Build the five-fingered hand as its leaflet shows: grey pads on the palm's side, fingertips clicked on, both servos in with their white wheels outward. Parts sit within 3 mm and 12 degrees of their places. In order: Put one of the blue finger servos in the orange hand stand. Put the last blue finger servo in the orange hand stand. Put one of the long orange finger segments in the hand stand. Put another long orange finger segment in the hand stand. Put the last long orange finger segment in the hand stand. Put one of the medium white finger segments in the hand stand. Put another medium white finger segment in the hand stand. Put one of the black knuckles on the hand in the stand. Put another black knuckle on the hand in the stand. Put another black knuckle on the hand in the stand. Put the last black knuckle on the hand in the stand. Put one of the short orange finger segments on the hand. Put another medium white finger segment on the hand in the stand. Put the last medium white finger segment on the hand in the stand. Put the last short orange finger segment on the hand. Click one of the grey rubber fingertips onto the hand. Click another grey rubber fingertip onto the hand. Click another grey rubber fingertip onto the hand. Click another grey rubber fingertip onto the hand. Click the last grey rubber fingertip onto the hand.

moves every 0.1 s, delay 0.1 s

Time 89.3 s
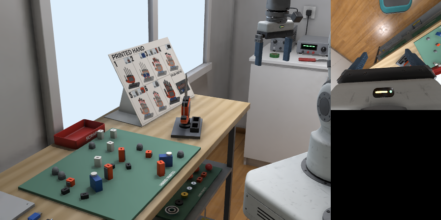C521 R578574559500600501414500449110e590474477

hold
B504500506
B513500521
B523501542
R497501501 B529501557
B530501564
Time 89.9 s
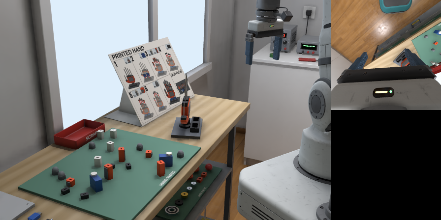C521 R568574564500600501416500445110e585474481

B525502560
B514503543
hold
hold
R502499500
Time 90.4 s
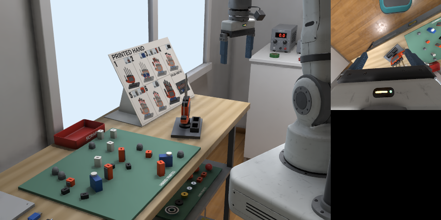C521 R551574567500600500423500436110e576474488

hold
hold
hold
hold
hold
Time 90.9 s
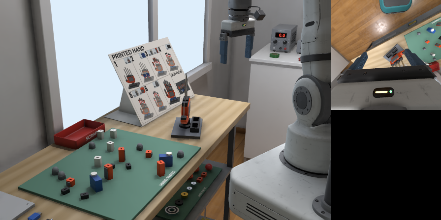C521 R550574567500600501424500435110e576474488

hold
B500500500
R500503500e500503500
R499511501e500510500
R501518499e500518500
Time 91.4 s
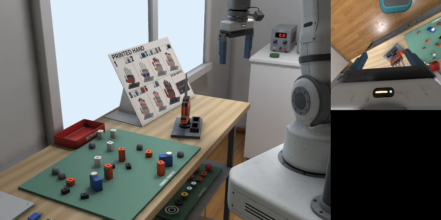C521 R550577568500600500424500435110e575475489

R501523499e500522501
R500525500e500522501
R500524501e500521501
R500518500e500520499
R500509500e501515497
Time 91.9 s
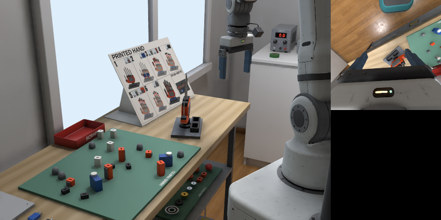C521 R550589568500600500424500435110e575487489

hold
hold
hold
hold
R491502492500501500460
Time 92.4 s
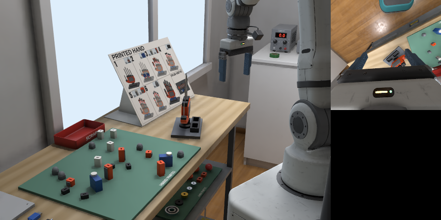C521 R550589568500600501424500435110e576489488

R481505483501502501460
R471510475502505502460
R466514470504508503460
R463517468505510503465
R463519467505512503500
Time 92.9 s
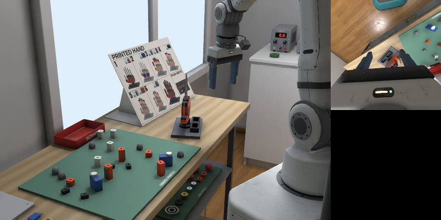C521 R537594556497600505418501443075e574487483

R464520468505512504500
R464521469506512504500
R464522469506512503500
R464523469506512503500
R465524470506512503500
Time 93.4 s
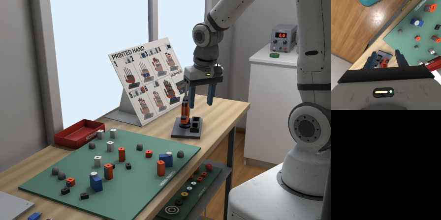C521 R518606539494598517407501462054e570487478

R465524470506512502500
R465525470506511502500
R466527471506511502500
R469528473505509502500
R472528476503506502500
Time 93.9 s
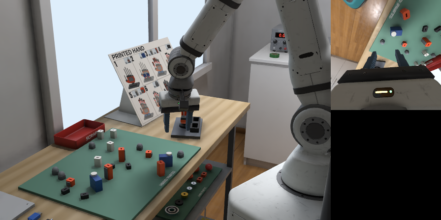C521 R500619523496596529401501483054e556490479

R480525483501504501500
R489519490
R496510496
hold
hold
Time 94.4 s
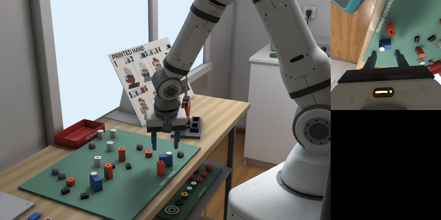C521 R492629516496595530401500488054e542495479

hold
hold
R501508501500499500500
R501517501
R501521501
R501519500
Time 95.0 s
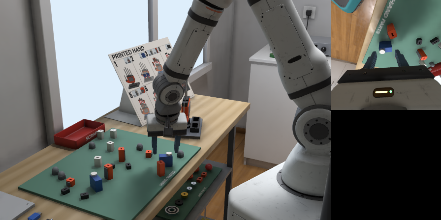C521 R493635517496595530401500487054e538498482

R500512500
R500506500
R500502500
hold
hold
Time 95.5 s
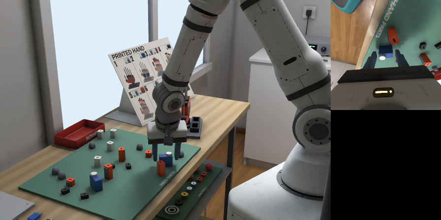C521 R493638517496595530401500487054e535500483

R500500500500500500460
R500500500500500500460
R500500500500500500460
R500500500500500500460
R500500500500500500460
hold
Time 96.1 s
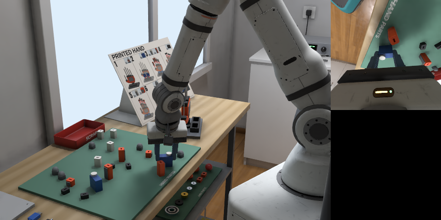C521 R493638517496595530401500487039e535500483

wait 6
R501487501
R502474504
R507464512500498500500
R512461522500495500500
R517465532500489500500
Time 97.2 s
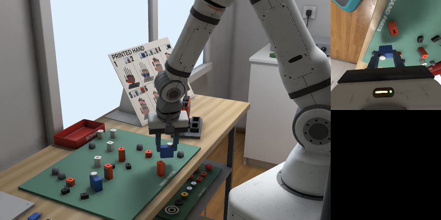C521 R495627520495595530401500484039e547493481

R520472539500483500500
R520481543500480500500
R520487544501479500500
R521493543501479500500
R521497540501478499500
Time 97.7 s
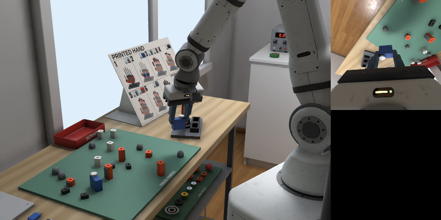C521 R505615542485595527411499454039e560490485

R520501538500478499500
R520504536500477500500
R521506535501477501500
R520508534504477501500
R517510534506476502500
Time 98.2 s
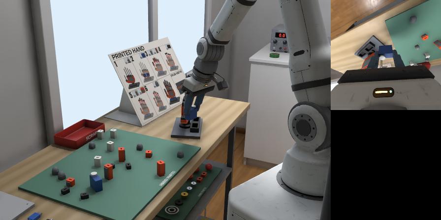C521 R516617562475595520437499423039e563493498

R514512536507475503500
R511514539507474504500
R508515542507474505500
R504516544506479506500
R501516542505485506500
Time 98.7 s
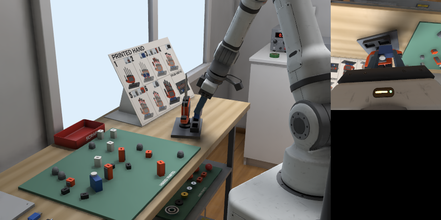C521 R522624583460590516477507403039e566503518

R499513533504491504500
R498509523
R499504511
hold
hold
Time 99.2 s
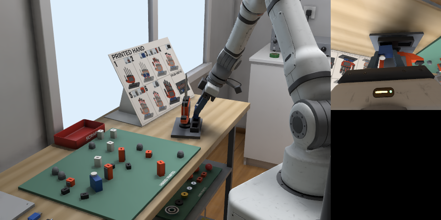C521 R521630596454588514487509401039e566510527

hold
R499502500
R498505499500499500500
R499506499
R500506499
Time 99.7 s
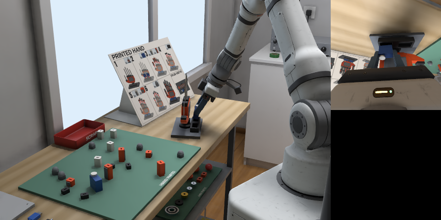C521 R521631596454588514488510401039e565511528

R502503498
R503501497499500499500
R502500498496500495500
R500502499493500491500
R499502500492500489500
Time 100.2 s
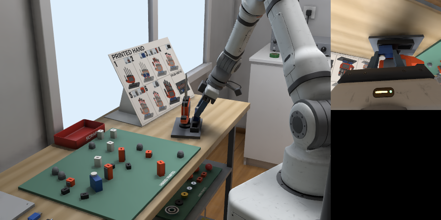C521 R521632596457589513488508401039e565511528

R499503500492500490500
R500504500495500493500
R500505499498500497500
hold
hold
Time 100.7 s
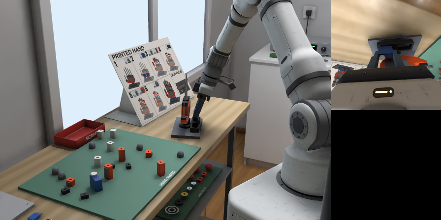C521 R521634596469595504488500401039e561514530

hold
R500504499
R499507500
R499507500
R500505500
hold
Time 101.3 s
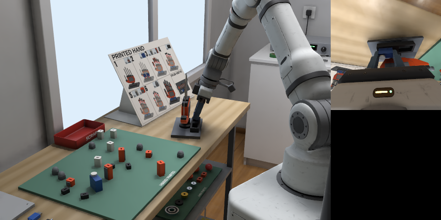C521 R521637596470595504488500401039e560516531

hold
R500501500500500500515
R500501500500500500509
hold
hold
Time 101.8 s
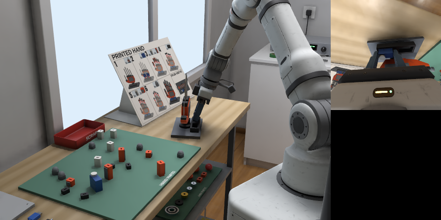C521 R521637596469595504488500401048e560516532

hold
hold
R500489500
R500478498500500500506
R501471490500501500500
R502470481500502500500
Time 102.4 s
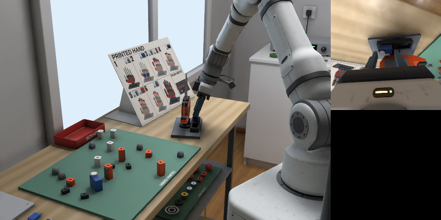C521 R521631596469595504488500401048e561514529

R500469468500508500500
R496471457500515500500
R488478451500522500500
R482487451499527500500
R478494454499528499500
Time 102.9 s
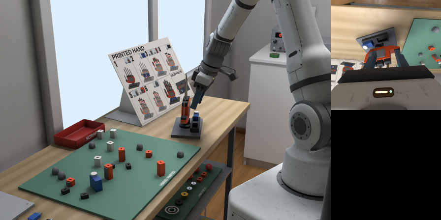C521 R518617575471595512462500407054e563499510

R475497458500527499500
R474500462500525500500
R474502466499524501500
R475502469499523500500
R474503471500523500500
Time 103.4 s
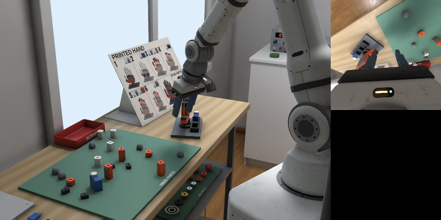C521 R503617552481595524422500438054e557493492

R473504471500523500500
R472505471500524500500
R468506468500528501500
R465507464500531501500
R463507461500533500500
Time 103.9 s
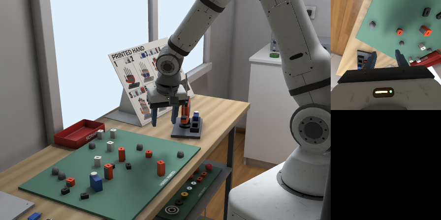C521 R487620535494595531402500481054e545496486

R462508460500535500500
R462508459500536501500
R464508459500536501500
R465508458500536500500
R465508457500535500500
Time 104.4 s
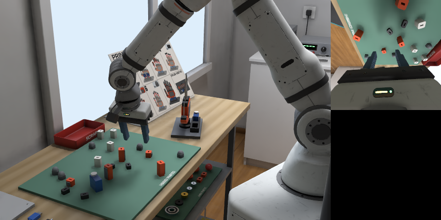C521 R468624513515595528411500545054e525505479

R466507456500534501500
R467507456500531501500
R468507457499523501500
R468507461499515500500
R474505471500508500500
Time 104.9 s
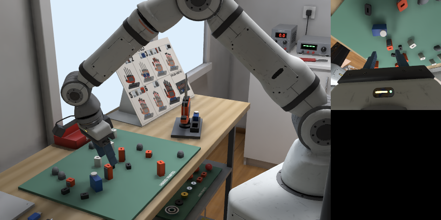C521 R452627492525595518441500580054e512515473

R482504481
R491502490
hold
hold
hold
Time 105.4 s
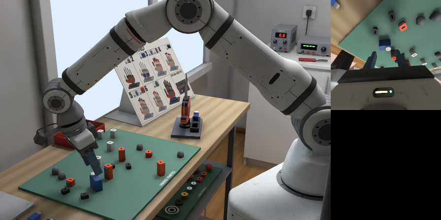C521 R445629484526595517444500583054e507521469

hold
R502508500500499500500
R503516500500498500500
R502520500
R501519500
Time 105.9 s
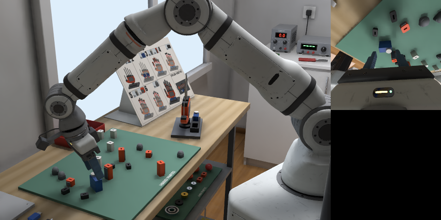C521 R446634484526595518443500582054e505523469

R501514500
R500507500
hold
hold
R500500500500500500460
R500500500500500500460
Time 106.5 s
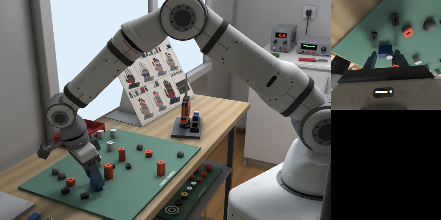C521 R446638484526595518443500582054e503525469

R500500500500500500460
R500499500500500500460
R500499500500500500460
hold
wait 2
R501487501
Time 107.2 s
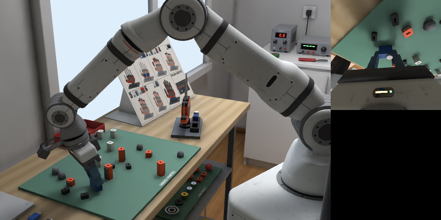C521 R446638484526595518443500582039e504525469

R504472503500499500500
R512461510500495501500
R520459518500490500500
R528464527500482500500
R533472532500474499500
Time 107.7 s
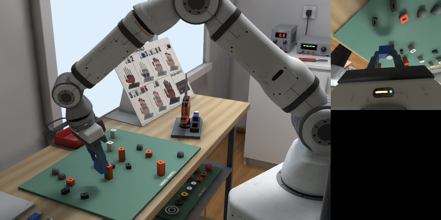C521 R452622490523595520434500575039e516511471

R536479536500468499500
R536485538500466500500
R537490540500466500500
R537493540500466500500
R536496540500466500500
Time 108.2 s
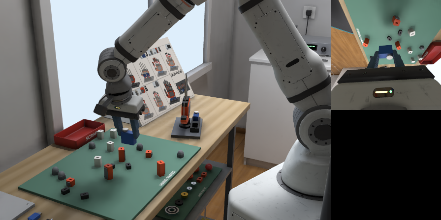C521 R469614508509595529405500531039e534499475

R536498541500466500500
R536500542500466499500
R536501541501467499500
R533502537501470500500
R531503533500472500500
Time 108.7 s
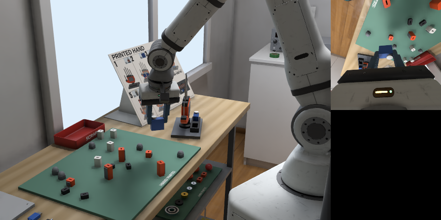C521 R490613533489595528407500464039e554491482

R529503531500474500500
R527504528500476500500
R526504526501478500500
R526505525501478500500
R525507524500478500500
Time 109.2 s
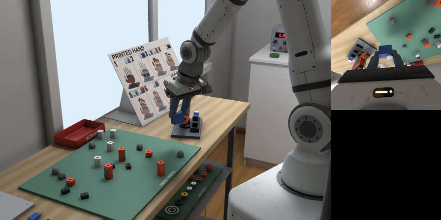C521 R503615547478595522429499430039e560491488

R524508524500478501500
R523509525500478503500
R520511529500477506500
R517513532500477508500
R513516536499479510500
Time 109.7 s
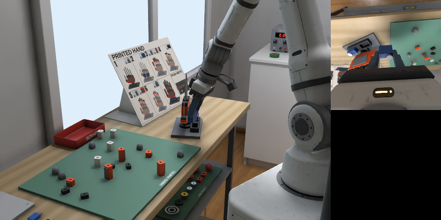C521 R516620561467594510462496408039e564495501

R508519541498483511500
R504519538499489508500
R501515529
R499507515500499501500
R500502506500500500500
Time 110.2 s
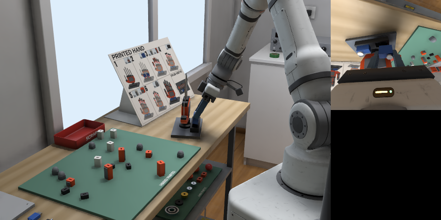C521 R519629581452588497488490401039e565508524

R500500501
hold
hold
hold
R500503500
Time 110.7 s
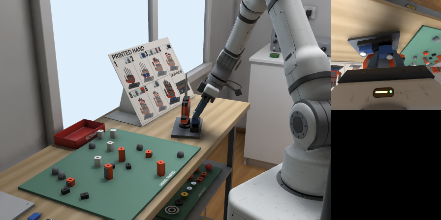C521 R519630582453588497488490401039e565508524

R500505499
R500506500
R500506500
R502504501
R504501502
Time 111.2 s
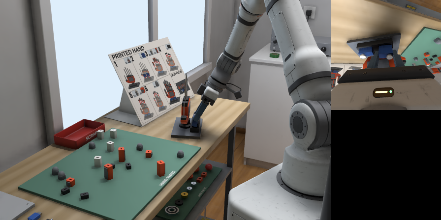C521 R519632582453588497488490401039e565510526

R503501501502500495500
R500501500504499489500
R499502499505499486500
R500502499505500488500
R500503499503500493500
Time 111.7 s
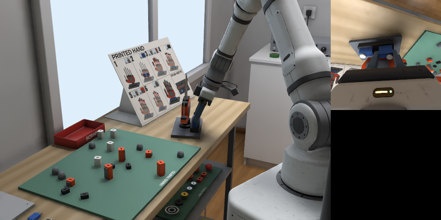C521 R519633582467594503488498401039e561508523

R500504500
R501503500
hold
hold
R500503500
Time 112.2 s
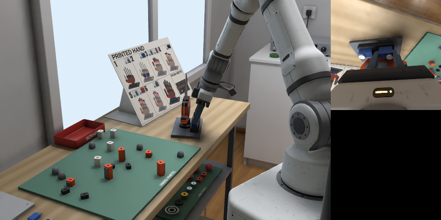C521 R519634582469595503488499401039e560509523

R500507500
R500507500
R500505500
hold
hold
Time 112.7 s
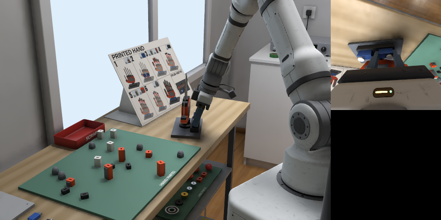C521 R519637581469595504488500401039e559510524

R500502500500500499515
R500502500500500499509
hold
hold
hold
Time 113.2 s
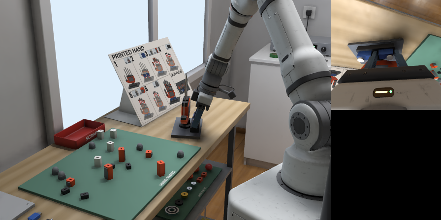C521 R519637582470595503488500401048e559510524

hold
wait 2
R500489500
R500478499
R502472495
R504472490500498500487
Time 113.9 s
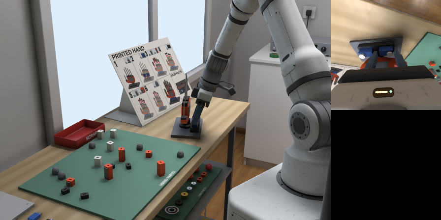C521 R519631581470595504488500401048e561506520

R505472479500491499500
R504472467500482497500
R497478457500474495500
R489486454500469494500
R478494456501466494500
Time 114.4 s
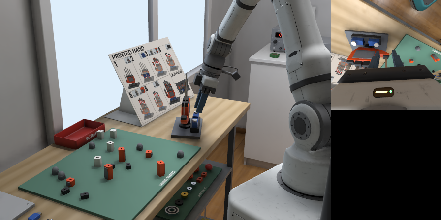C521 R520619568473596497512501401035e563498508

R469500459502465495500
R462504464502466495500
R458507469503466495500
R455509473504466496500
R455510475504466496500
